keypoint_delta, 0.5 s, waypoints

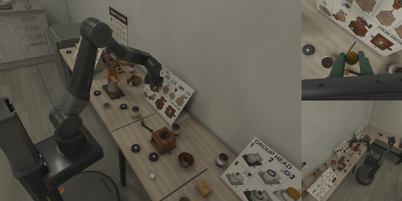R 75 728 996, 11 94 34, 96 -1 -28, 27. Base. Camera 982, 4 64 77, 100 -7 0

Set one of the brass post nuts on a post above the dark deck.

R337439578522500490471501506
